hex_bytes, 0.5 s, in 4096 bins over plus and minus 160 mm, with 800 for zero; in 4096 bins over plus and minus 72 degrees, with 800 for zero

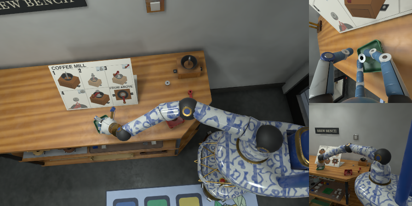R -372 1241 358, -65 64 41, 55 77 -33, 27, tips 0 -29 147, 17 8 148, -16 8 148. Base. Camera 1294, -6 94 35, 100 6 0

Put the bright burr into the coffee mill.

8BC76363B81F7F47F9E828008008007E781C7FB8108137FC800800800
